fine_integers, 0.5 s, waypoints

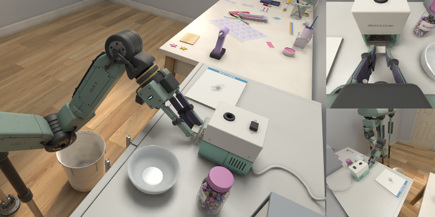R 606 370 835, 79 0 -61, 0 -100 0, 25. Camera 692 -31 1239, -28 69 -67, 88 46 10
60596,37021,83508,28199,-51,13825,2476

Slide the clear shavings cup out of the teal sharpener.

51565,39310,84976,28704,2075,13987,0
